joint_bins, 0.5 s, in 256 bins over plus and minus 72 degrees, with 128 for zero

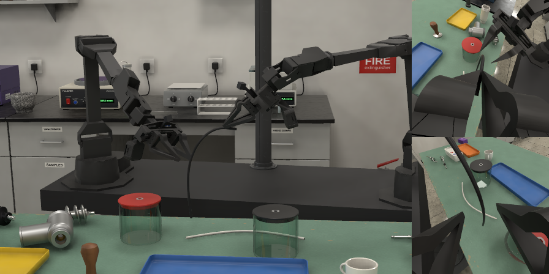R joints 42 0 118 60 21 96, 372 -105 1000, 34 73 -59, 94 -31 16, 50. L joints 51 8 87 25 40 146, 359 11 1083, 23 -72 -66, -95 -31 0, 4. Camera 1919 360 1391, -95 -25 -21, -25 97 -2

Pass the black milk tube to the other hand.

130 140 122 152 122 108 193 128 128 128 128 128 128 0
